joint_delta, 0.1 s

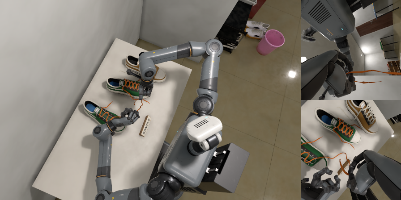R joints 78 92 -74 120 -62 83 -57, 384 -140 264, -24 74 -62, 0 -64 -77, 0, tips 17 39 108, 24 50 110, 6 45 63, -14 43 56. L joints 39 43 -68 95 -11 65 2, 400 -88 210, 9 -99 -7, 86 11 -50, 3, tips 17 -33 107, 25 -61 109, 6 -44 75, -13 -40 67. Torso joints 657. Base. Camera 238 274 1452, 8 -35 -93, -86 -50 11

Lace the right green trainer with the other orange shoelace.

Rt501507497i500493496m500500500r500500500 L500500500500500500500501t499500500i500500500m500500500r500500500 B500500500
